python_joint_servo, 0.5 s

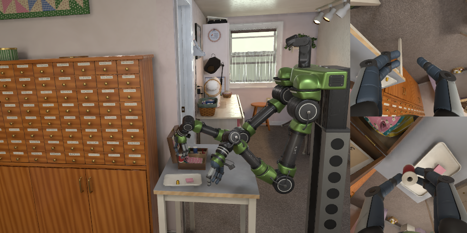R joints -17 43 72 -31 -88 -134, 726 -80 927, 1 0 -100, -81 58 0, 23, tips 0 -20 145, 12 21 146, -12 19 147. L joints 7 7 132 -29 -97 -138, 507 324 951, 26 0 -97, 49 86 13, 35, tips 0 27 145, 12 -25 146, -12 -25 147. Torso joints 548. Base. Camera 444 1637 1595, 17 -96 -23, -99 -17 -4
right.servo_j([-0.300, 0.754, 1.251, -0.537, -1.530, -2.331])
right.gripper.move(0.023)
right.move_thumb(0.000, -0.020, 0.145)
right.move_index(0.012, 0.021, 0.146)
right.move_middle(-0.012, 0.019, 0.147)
left.servo_j([0.125, 0.125, 2.311, -0.512, -1.698, -2.405])
left.gripper.move(0.035)
left.move_thumb(0.000, 0.027, 0.145)
left.move_index(0.012, -0.025, 0.146)
left.move_middle(-0.012, -0.025, 0.147)
torso.move(0.548)
base.move(0.000, 0.000, 0.000)

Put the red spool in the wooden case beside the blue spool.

right.servo_j([-0.091, 0.564, 1.581, -0.537, -1.657, -2.413])
right.gripper.move(0.008)
right.move_thumb(0.000, -0.012, 0.142)
right.move_index(0.012, 0.014, 0.144)
right.move_middle(-0.012, 0.013, 0.145)
left.servo_j([0.124, 0.125, 2.310, -0.513, -1.698, -2.405])
left.move_thumb(0.000, 0.027, 0.146)
left.move_index(0.012, -0.026, 0.147)
left.move_middle(-0.012, -0.026, 0.147)
